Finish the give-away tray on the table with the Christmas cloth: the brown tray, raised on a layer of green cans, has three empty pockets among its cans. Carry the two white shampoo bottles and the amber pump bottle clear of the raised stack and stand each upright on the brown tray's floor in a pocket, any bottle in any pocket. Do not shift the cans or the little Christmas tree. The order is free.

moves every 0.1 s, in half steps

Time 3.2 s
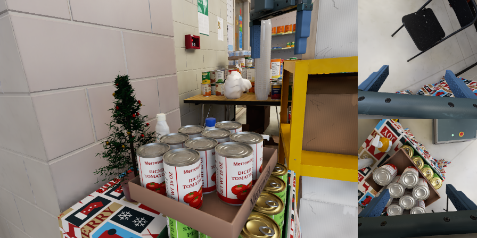C514 R553496364500600500535500406110e604436438 L520507174443582497448467579110e627502204

R504496501 L504498499
R504490501e500500500 L504492499
R504478501e500486500 L504478499e498478500
R504458501e500468500 L502458498e498460500
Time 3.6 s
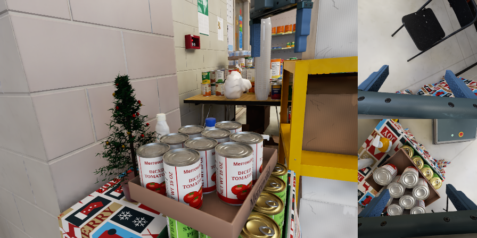C514 R553495364500600500535500406110e604436438 L520506174443582497448467579110e627502204

R504442501e500448500 L502442498e496446499
R504434501e498436500 L504436497e496440499
R504438501e500446500 L504440499e498442500
R504454501e504468499 L504454499e500452502
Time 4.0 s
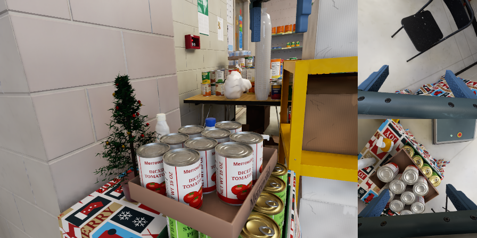C514 R553486364500600500535500406110e603426438 L520497174443582497448467579110e627494204

hold
R504488501
hold
hold
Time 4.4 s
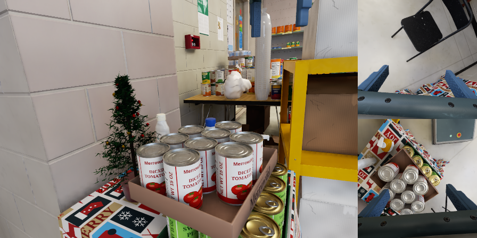C514 R553484364500600500535500406110e604424438 L520495175444582497448467579110e627490205

hold
hold
R504514512502504498500
R502534526503510493500
R500564547504516487500
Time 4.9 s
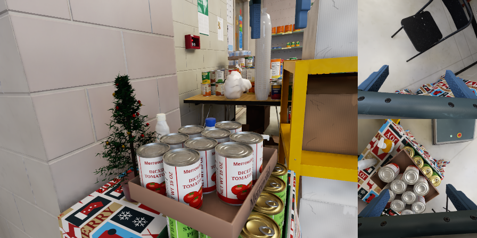C514 R553485364501600500534500406110e604425438 L520495174443582497448467579110e627490204

R498586563505522483500
R501602577505526481500
R504610586505528479483
R507614592505530479500
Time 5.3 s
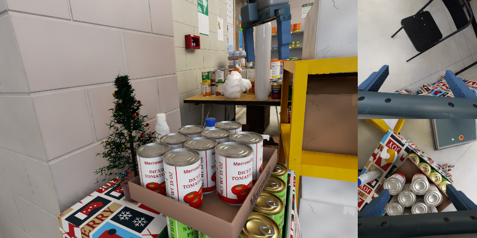C514 R552498374510599502524499403110e607430439 L520495174443582497448467579110e627490204

R512614593505532479468
R516614595505532481500
R520612594503530481460
R522612594501530482467
